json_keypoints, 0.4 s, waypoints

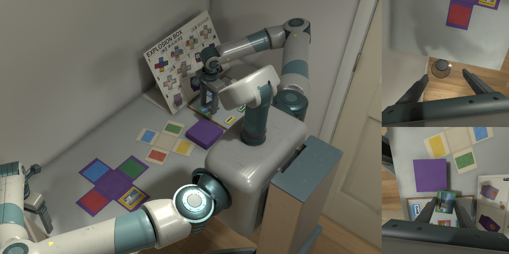R 479 -361 79, 1 0 -100, 98 -19 1, 57. L 554 466 120, 0 0 -100, -94 -35 0, 110. Base. Camera -356 746 1431, 44 -52 -73, -77 -64 0
{"right": {"points": [478.8, -361.4, 199.4, 441.8, -354.2, 79.1, 517.2, -368.7, 79.6]}, "left": {"points": [555.1, 465.3, 240.5, 493.5, 443.2, 120.7, 615.5, 488.1, 120.3]}, "base": [0.0, 0.0, 0.000]}

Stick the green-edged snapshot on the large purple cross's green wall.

{"right": {"points": [503.7, -202.6, 201.9, 479.4, -181.0, 81.7, 529.3, -225.3, 82.2]}, "left": {"points": [555.9, 465.9, 239.7, 494.3, 443.6, 120.0, 616.3, 488.5, 119.4]}, "base": [0.1, 0.0, 0.000]}
